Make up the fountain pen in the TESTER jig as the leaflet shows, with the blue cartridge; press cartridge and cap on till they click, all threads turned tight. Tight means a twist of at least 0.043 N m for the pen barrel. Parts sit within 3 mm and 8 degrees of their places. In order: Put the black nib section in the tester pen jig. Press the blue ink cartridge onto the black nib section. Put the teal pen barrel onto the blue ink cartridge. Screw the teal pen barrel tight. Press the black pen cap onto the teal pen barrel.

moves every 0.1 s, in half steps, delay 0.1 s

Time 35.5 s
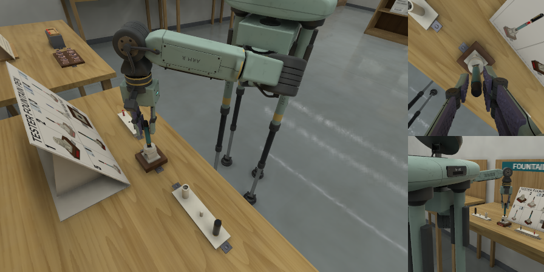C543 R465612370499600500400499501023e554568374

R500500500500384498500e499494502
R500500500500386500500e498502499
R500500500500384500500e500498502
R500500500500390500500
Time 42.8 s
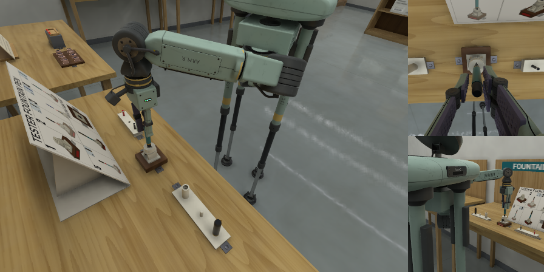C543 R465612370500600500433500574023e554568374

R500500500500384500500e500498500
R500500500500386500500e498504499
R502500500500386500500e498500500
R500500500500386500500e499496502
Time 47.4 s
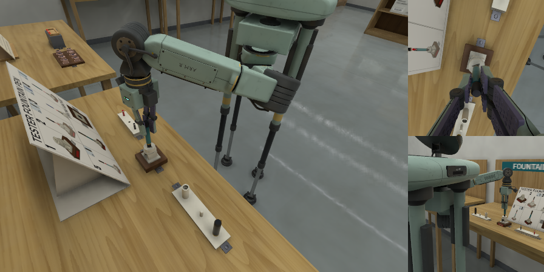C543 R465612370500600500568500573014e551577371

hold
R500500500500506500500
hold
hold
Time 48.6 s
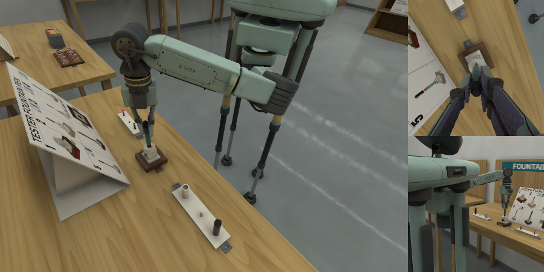C543 R465612370500600500598500520014e551579371

hold
hold
hold
hold
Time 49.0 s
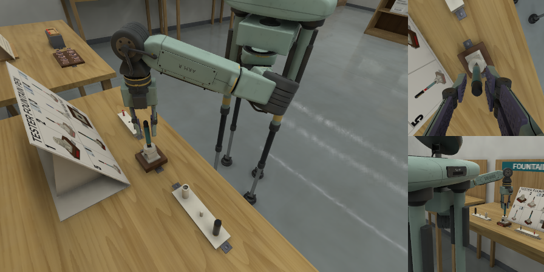C543 R465612370500600500598500520030e551579371

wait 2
R500480500500500500504
R500456500
R500438500
R502436500500498500500
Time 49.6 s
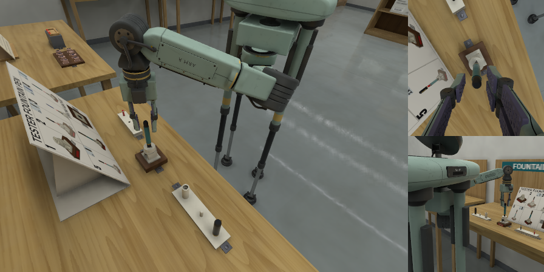C543 R465607370500600500598500520034e550577371

R510452489500488500500
R521474476502478501500
R529494468504468501500
R530502465507462502500
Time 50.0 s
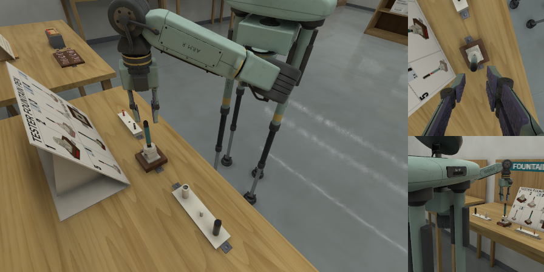C543 R467598367499600501596500530034e550572373

R530506465505460503500
R532508465505460503500
R532508465504460501500
R530510465505462503500
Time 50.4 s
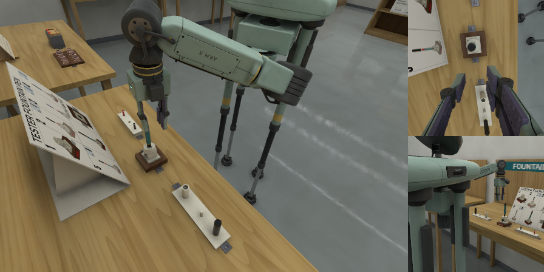C543 R474599360497600505583500555034e557572373

R530510465505462503500
R530510465503462503500
R530510464503460503500
R529512466503462505500
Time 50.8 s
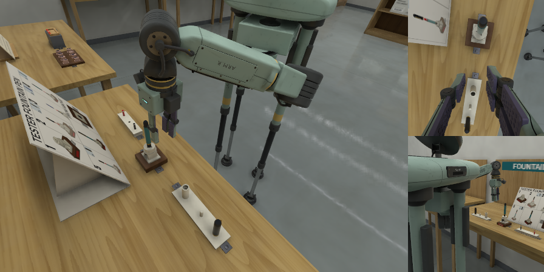C543 R480601353493600506565500576034e565574372

R530512465503462505500
R530512465501460504500
R530512465501460504500
R529514466501462506500
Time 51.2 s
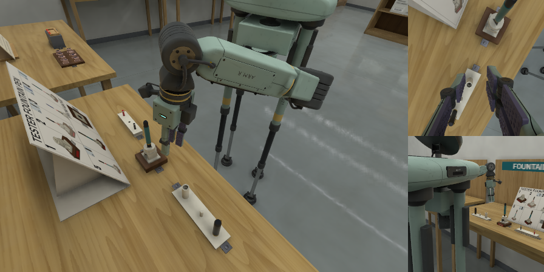C543 R486604345488599505540500592034e572575373

R529514466501462506500
R530514465501462506500
R531512467501462506500
R529514468501462506500
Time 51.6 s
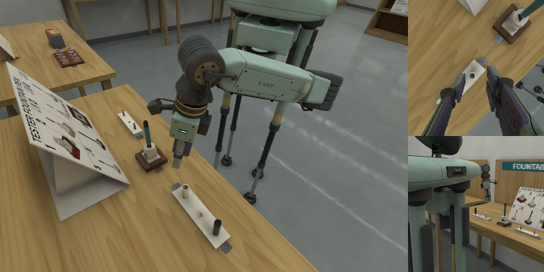C543 R493607338482598502514500599034e579577374

R529514466499462504500
R530514465499460504500
R529514466499462504500
R530516465500460506500
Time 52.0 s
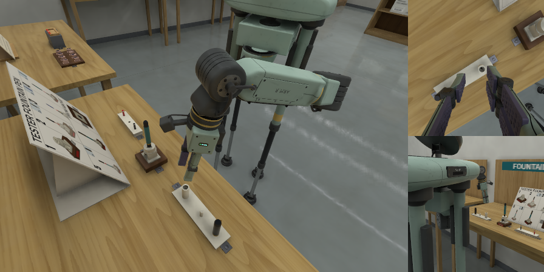C543 R499610331479598497485500599034e586577375

R529516466498462507500
R530516465497460505500
R530516465497460505500
R529516466497462505500
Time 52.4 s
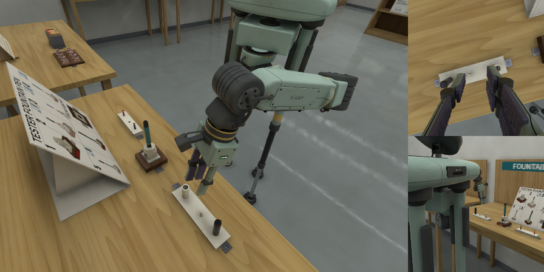C543 R505613324477597490458500591034e592578377

R530518465497462505500
R531518467497462505500
R529518468497462503500
R527518468497462503500
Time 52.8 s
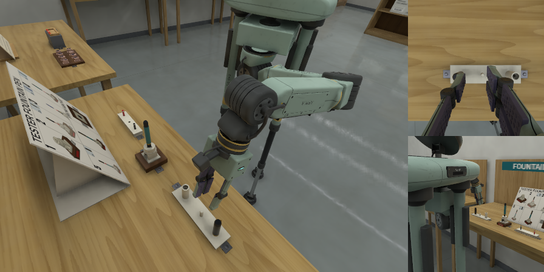C543 R511617317478596481435500576034e596579379

R526518471495464503500
R524520473495466503500
R520520481496476501500
R511516487498486500500
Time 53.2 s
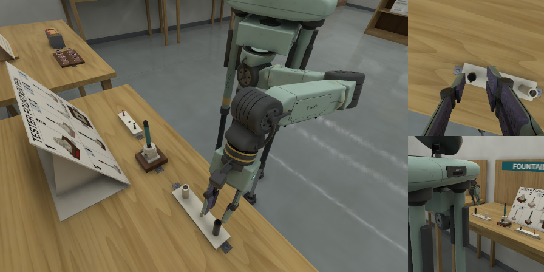C543 R516621311481595473418500557034e599579380

R507510494
R501504498500498500500
hold
hold
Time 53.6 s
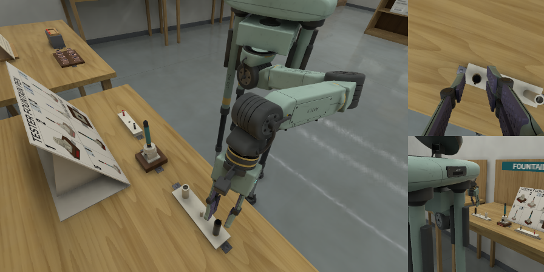C543 R518623310483594472416500554034e600579381

R498522500
R498542500
R498556500
R500554500
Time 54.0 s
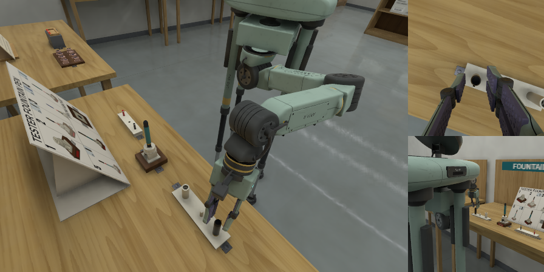C543 R517628310483594472416500554034e600581380

R500540500
R500524500
hold
R500502500
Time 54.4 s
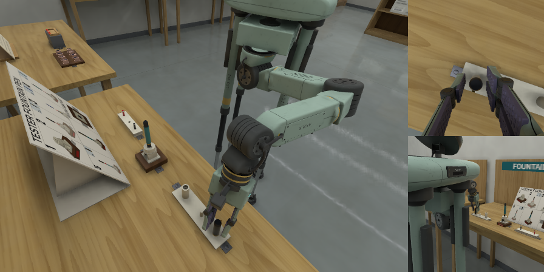C543 R517636310483595472416500554034e601584379

hold
R500500500500500500466
hold
hold
hold
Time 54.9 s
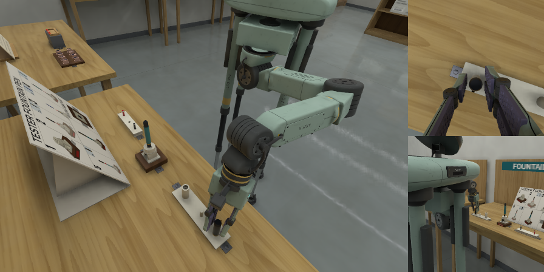C543 R517636310483594472416500554025e601585379

hold
hold
hold
hold
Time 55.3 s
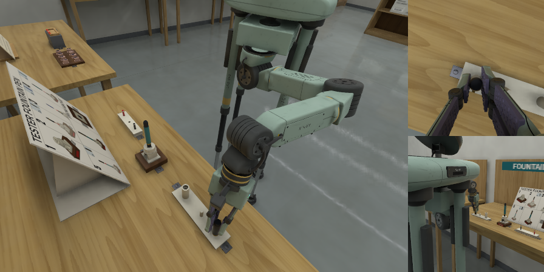C543 R517636310483594472416500554017e601585379

hold
hold
R500482500
R500462500
